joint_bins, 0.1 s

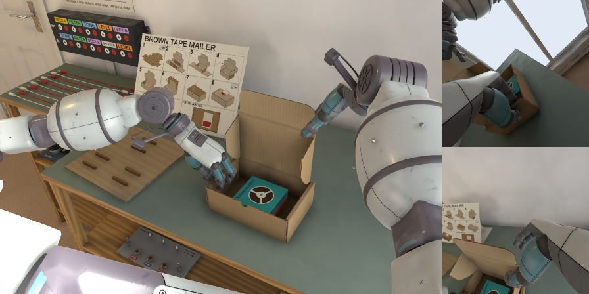R joints 53 53 -36 95 76 -58 36, 753 -270 246, -7 59 -80, 100 1 -8, 67, tips 21 13 153, 30 101 155, 6 101 154. L joints 52 28 -55 96 68 -58 -48, 637 -61 65, 22 -11 -97, 2 99 -11, 3, tips 21 -45 153, 28 -68 154, 5 -69 154. Torso joints 545. Base. Camera 56 -500 710, 66 47 -59, 54 -84 -6

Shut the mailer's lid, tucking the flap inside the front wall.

128 128 128 128 128 128 128 140 128 128 128 128 128 128 128 128 128 128 128 128 128 128 128 128 0 128 128 128 128 128 128 128 128 128 128 128 128 128
